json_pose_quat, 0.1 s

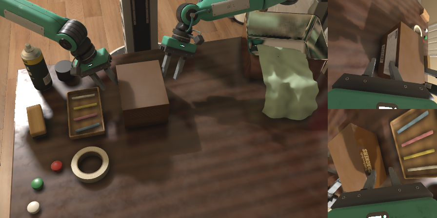R 550 -214 88, 21 39 -90, -13 -90 -42, 38. L 554 -3 90, 49 -40 -78, -3 -90 44, 40. Camera 1343 -212 933, -60 14 -79, 22 97 1
{"right": {"position": [0.550, -0.214, 0.088], "rotation": [0.210, -0.970, 0.084, -0.088], "gripper": 0.038}, "left": {"position": [0.554, -0.003, 0.090], "rotation": [0.222, 0.942, 0.041, 0.248], "gripper": 0.040}}

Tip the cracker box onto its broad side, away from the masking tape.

{"right": {"position": [0.583, -0.180, 0.083], "rotation": [0.215, -0.970, 0.084, -0.079], "gripper": 0.040}, "left": {"position": [0.585, 0.022, 0.085], "rotation": [0.227, 0.942, 0.039, 0.246], "gripper": 0.042}}
